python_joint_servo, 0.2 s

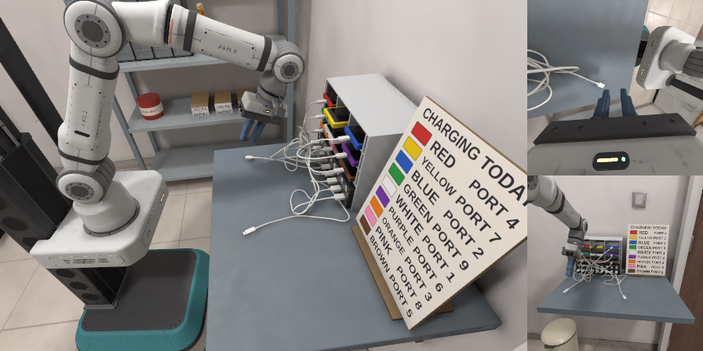R joints -7 23 89 6 95 -100, 499 76 95, -46 5 -88, -86 -28 43, 19. Torso joints 321. Camera 559 -555 508, -3 75 -66, 100 0 -5
arm.servo_j([-0.122, 0.394, 1.560, 0.102, 1.661, -1.739])
arm.gripper.move(0.019)
torso.move(0.321)

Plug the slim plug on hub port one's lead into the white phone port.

arm.servo_j([-0.196, 0.278, 1.694, 0.008, 1.418, -2.060])
